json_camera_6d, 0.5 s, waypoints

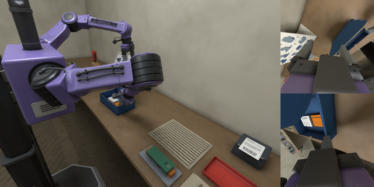R -124 69 871, -43 51 75, 52 81 -25, 0. L -78 -243 976, 10 81 58, -42 56 -71, 91. Base. Camera 563, 5 -89 -46
{"right": {"position": [-0.124, 0.069, 0.871], "rotation": [0.736, -0.281, 0.615, 0.523, 0.813, -0.254], "gripper": 0.000}, "left": {"position": [-0.078, -0.243, 0.976], "rotation": [0.901, 0.179, -0.396, -0.423, 0.565, -0.709], "gripper": 0.091}, "base": [0.000, 0.000, 0.000]}

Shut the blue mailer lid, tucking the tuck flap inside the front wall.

{"right": {"position": [-0.125, 0.081, 0.878], "rotation": [0.735, -0.282, 0.616, 0.526, 0.810, -0.258], "gripper": 0.000}, "left": {"position": [-0.088, -0.226, 0.978], "rotation": [0.900, 0.173, -0.400, -0.424, 0.566, -0.708], "gripper": 0.091}, "base": [0.000, 0.000, 0.000]}
